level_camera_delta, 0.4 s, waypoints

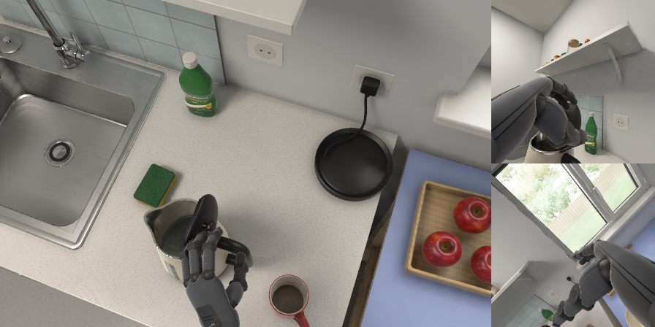R 177 549 -174, -50 16 85, 86 1 50, 96, tips 17 -13 122, 29 106 124, 6 107 125, -18 107 121. L -77 831 197, 18 39 90, 61 67 -41, 51, tips 17 -13 123, 27 -80 125, 6 -81 125, -16 -81 121. Camera 1114, -5 92 39, 100 5 0

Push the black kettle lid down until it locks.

R500500500500500500500 L449511522495488474500t500500500i500500500m500500500r500500500
